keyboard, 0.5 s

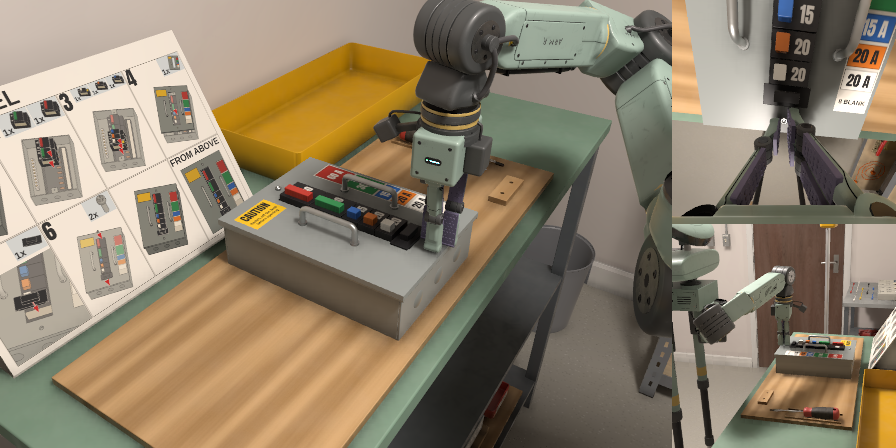R 124 443 629, 0 100 0, 47 0 88, 8. Base. Camera 548, 0 56 83, 100 0 0

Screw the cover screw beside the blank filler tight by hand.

> a4 s3 e46
